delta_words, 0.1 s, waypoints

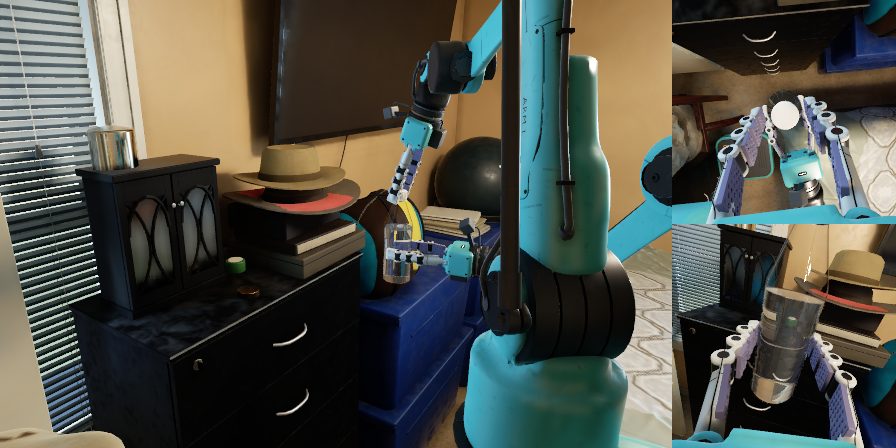R 140 348 959, -91 0 42, 42 0 91, 59. L 136 214 959, -24 95 22, 48 -8 87, 50. Camera 498, 0 29 96, 100 0 0

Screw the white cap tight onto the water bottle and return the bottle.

R right 0 tipaway 0 close 5 L right 3 down 1 near 2 tipaway 6 cw 18 tipleft 14
